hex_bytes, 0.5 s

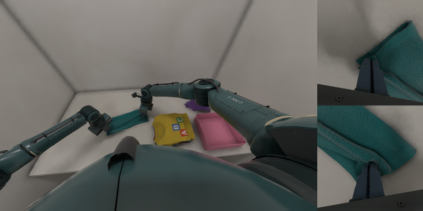R -101 592 414, -21 97 -7, 21 11 97, 2. L -310 593 299, -1 99 11, 54 -9 84, 2. Base. Head -14 50. Camera 1401, 0 77 64, 100 0 0

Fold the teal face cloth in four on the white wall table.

7F77FE7FF800800800FFF8287E47EB7F880680BB91800800800800800
